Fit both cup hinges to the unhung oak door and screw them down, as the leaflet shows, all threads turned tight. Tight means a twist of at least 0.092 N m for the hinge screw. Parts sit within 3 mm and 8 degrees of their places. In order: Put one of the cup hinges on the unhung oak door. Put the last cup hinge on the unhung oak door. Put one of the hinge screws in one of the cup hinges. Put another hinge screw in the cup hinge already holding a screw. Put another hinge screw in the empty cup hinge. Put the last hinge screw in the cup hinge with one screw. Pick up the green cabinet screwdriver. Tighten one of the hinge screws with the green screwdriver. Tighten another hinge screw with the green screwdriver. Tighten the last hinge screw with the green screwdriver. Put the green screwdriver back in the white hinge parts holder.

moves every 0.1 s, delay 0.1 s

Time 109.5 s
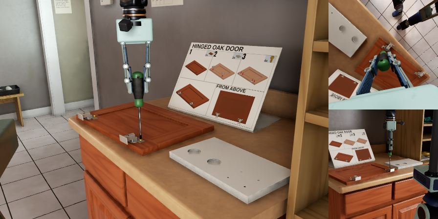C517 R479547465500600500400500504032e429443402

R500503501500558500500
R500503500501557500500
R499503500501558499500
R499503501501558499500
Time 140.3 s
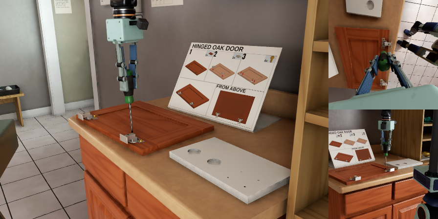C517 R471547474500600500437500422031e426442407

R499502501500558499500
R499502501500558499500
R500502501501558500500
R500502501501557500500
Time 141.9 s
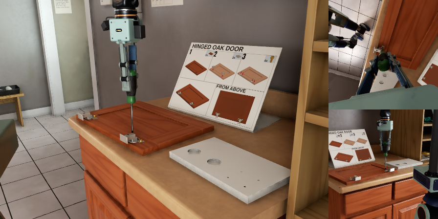C517 R472547475500600499538501593031e419442415

R500502500501534499500
R500502500501547498500
R501502500501540499500
R501502500501528499500
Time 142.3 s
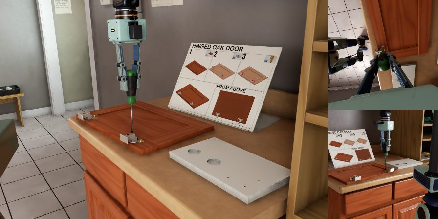C517 R472547475500600499580501561031e418442416

R500502500501521499500
R500502500501519499500
R501502500501519499500
R501502500500518499500
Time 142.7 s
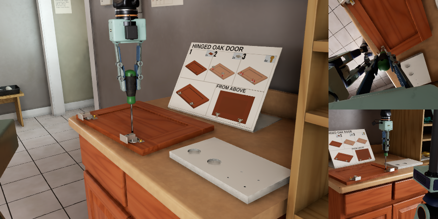C517 R472548474500600500594500533031e417442417

R500502500500512500500
hold
R500502500
hold
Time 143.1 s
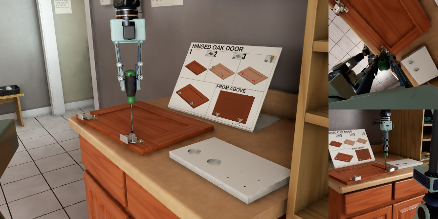C517 R473548474500600500598500519031e417442417

R500501500
R500497500
R500493500501496500500
R500493500501476500500
R500496499500455501500
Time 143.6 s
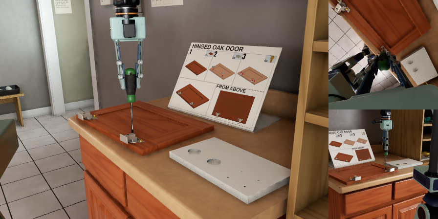C517 R473546474500600500596500526031e417442416

R500499499500446501500
R500500499500444501500
R499500499500443501500
R499500500500443501500
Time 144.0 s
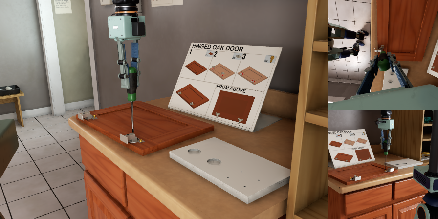C517 R472545474500600500548500588031e418441415

R500500500500443501500
R500500500500443501500
R500500499500442502500
R500500499500442502500
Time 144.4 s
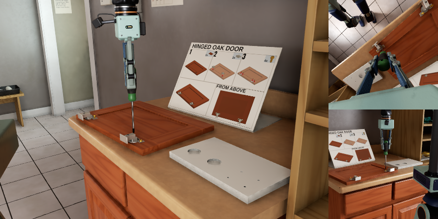C517 R472545474500600500465500594031e419441413

R500500500500443501500
R499500500500443501500
R499500499500443501500
R500500499500443501500
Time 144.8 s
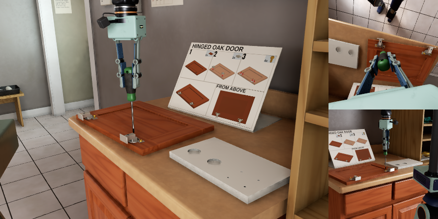C517 R472545474500600500406500535031e421441411

R500499500500443501500
R500499500500443501500
R500500500500443502500
R500500499500443502500
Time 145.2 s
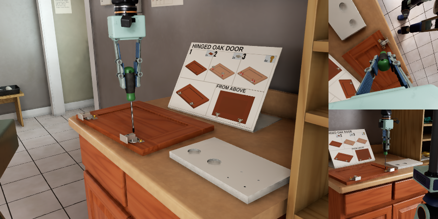C517 R472545474500600500412500452031e423442409

R500500499500443501500
R499500500501443501500
R500500500501443501500e509502491
R500500499500446501500
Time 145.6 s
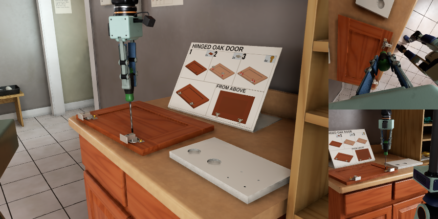C517 R472545473500600500478500402031e425442407

R500500499500466500500
R500500500500488500500
hold
hold
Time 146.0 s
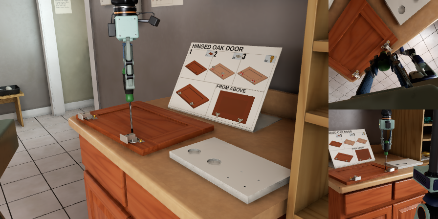C517 R472546473500600500519500402031e428443404

hold
hold
R499505501
R499509501500504500500
R499507500500523500500
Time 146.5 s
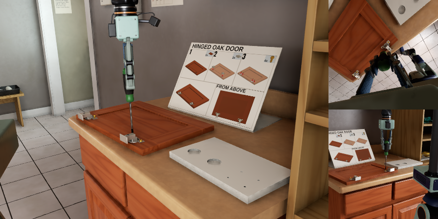C517 R472546473500600500519500402031e428443405

R498503500500545499500
R498503500500556499500
R498503501500557499500
R498503501500557499500
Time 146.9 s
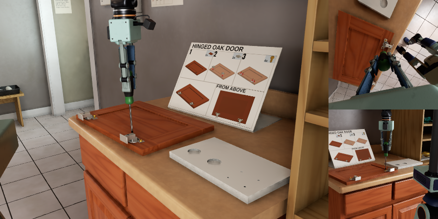C517 R471548473500600500464500407031e426442407

R498503502500558499500
R499503502500559499500
R499503501501559500500
R499503501501559500500
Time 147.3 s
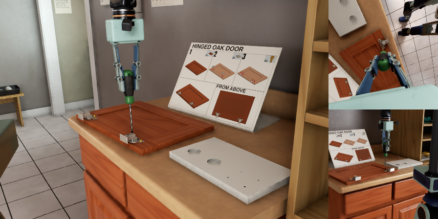C517 R471548474501600499407500465031e423442410

R499503501500558499500
R499503502500557500500
R500503502501557500500
R500503502501558500500
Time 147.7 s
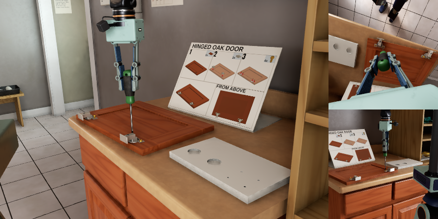C517 R471548474501600499412501548031e421442412

R500503502501558500500
R500503502501558500500
R500503501501555499500
R500503501501542500500
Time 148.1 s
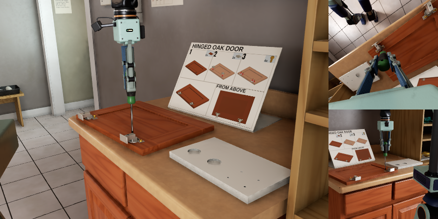C517 R472548475500600499479501598031e420442414

R500503501502528500500
R501503501501521500500
R500503501501519500500
R500503501501519500500
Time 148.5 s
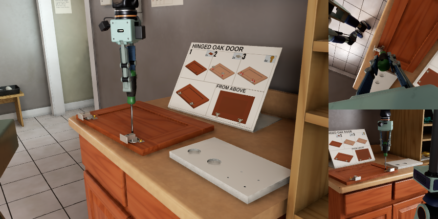C517 R472548475500600499527501596031e419442415

R500502500501522499500
R500503500501535499500
R501503500501550499500
R501503500501557499500
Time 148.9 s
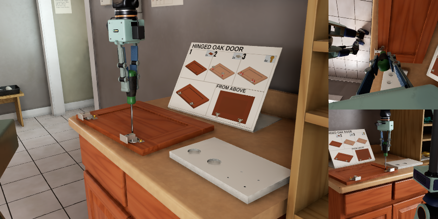C517 R472548475500600499560501580031e418442416

R501503499501554499500
R500503500500534499500
R500502500500513499500
hold
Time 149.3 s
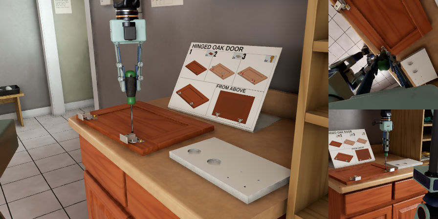C517 R473548474500600500598500522031e417442417

hold
R500497500
R500493500500496500500
R500493500500476500500
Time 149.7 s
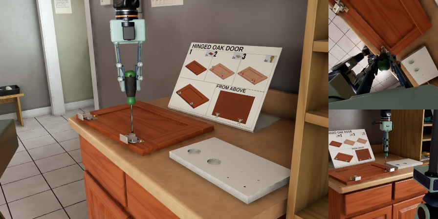C517 R473548474500600500598500520031e416442417

R500497499501455501500
R500500499500446502500
R500500499500443501500
R500500500500443501500
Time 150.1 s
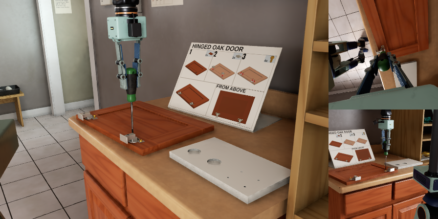C517 R472546474500600500573500568031e417441415

R500499500500443501500
R500500500500443502500
R500500500500443502500
R500500499500444501500
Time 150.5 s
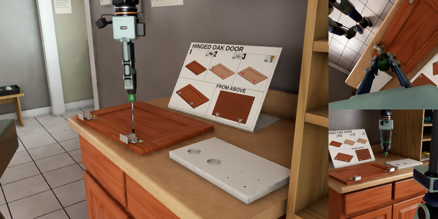C517 R472546474500600500496500600031e419441414

R499500499500443501500
R499500499500443501500
R500500500500443501500
R500499500500443502500
